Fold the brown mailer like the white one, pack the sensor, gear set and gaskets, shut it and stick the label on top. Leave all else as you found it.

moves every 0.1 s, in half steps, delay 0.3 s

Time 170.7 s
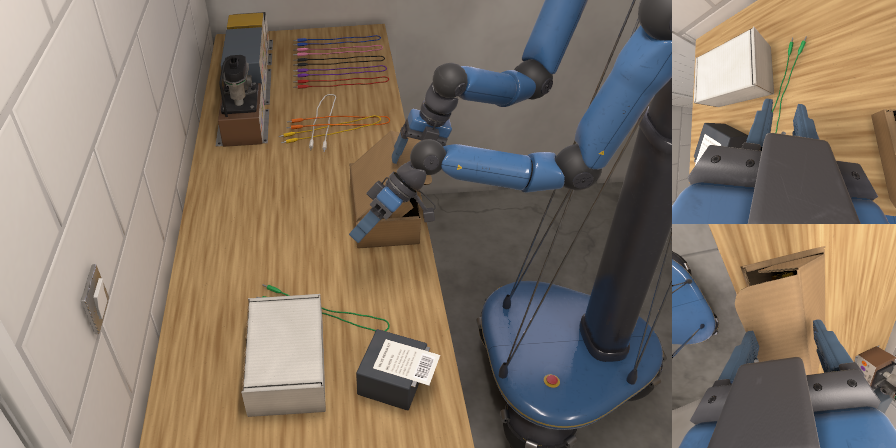C542 R535751584466594499406466497074e613725631 L499759532433571477525551582030e617728546

L488516565515566486500
L490516566519566488500
L489516567521562491500
L487518578524554491500
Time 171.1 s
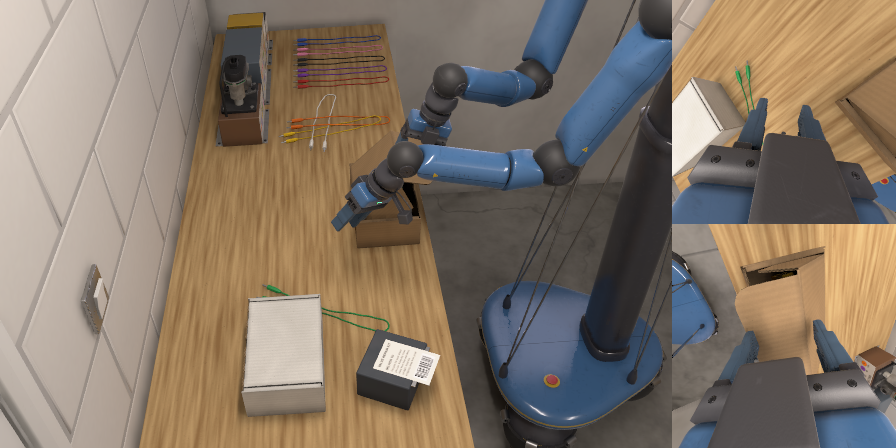C542 R535751584466594499406466497074e613725631 L493763546444582513570538561050e605723543

L486520577518540492500
L485526565509518496500
L485532554503504499500
L486534548
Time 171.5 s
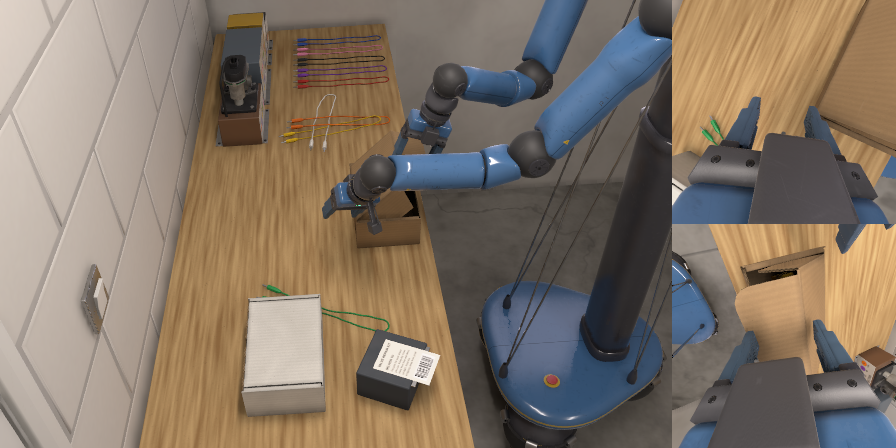C542 R535751584466594499406466497074e613725631 L490767562465581548593524527060e590714541

L485532547
L484532548
L489524535
hold
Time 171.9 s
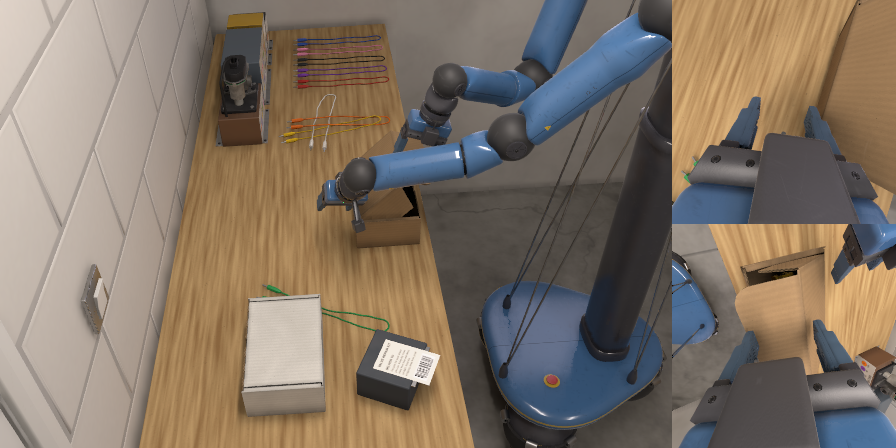C542 R534751584466594499406466497074e613725631 L487774575471579554596521520060e581706545

L502502501
hold
hold
L509500501
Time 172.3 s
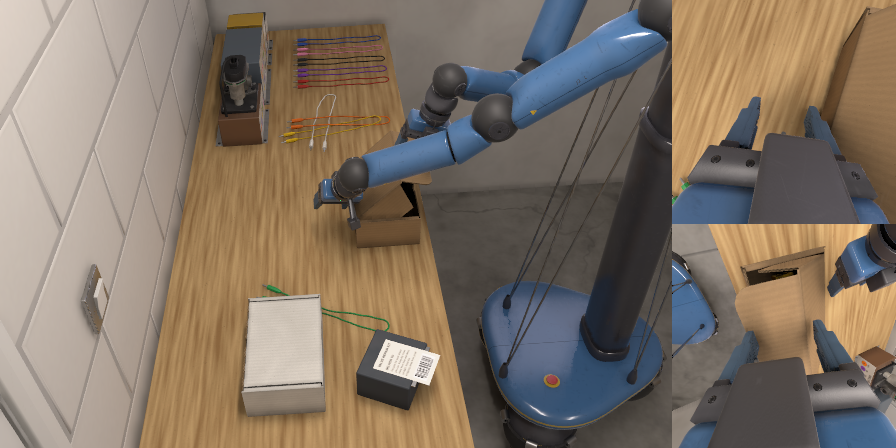C542 R534752584466594499406466497074e613725631 L484779583471579554596522520060e574698548

L522500501
R493508500501500503500 L525500501
R486522501499498509500
R481528501499496513500 L504502500501500498500
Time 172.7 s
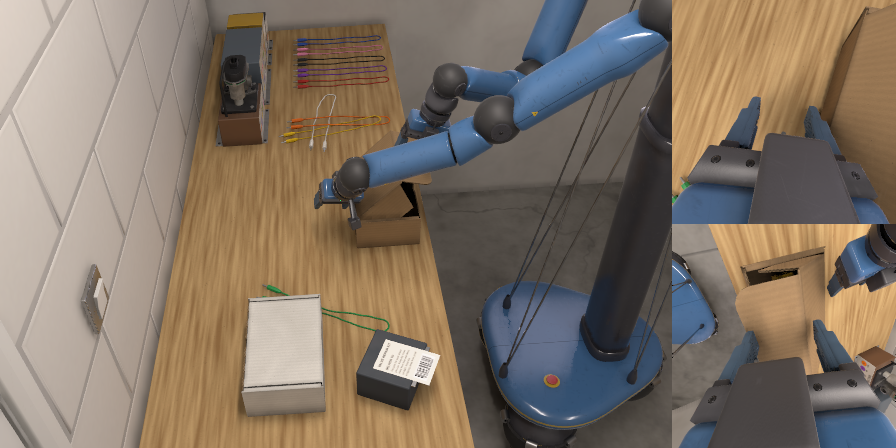C542 R534751584466594499406466497074e613725631 L485779582471579554596522520060e575700548

R478526501499498513493
R479522500499500513500
R481520501500500512485
R482518499500500512500
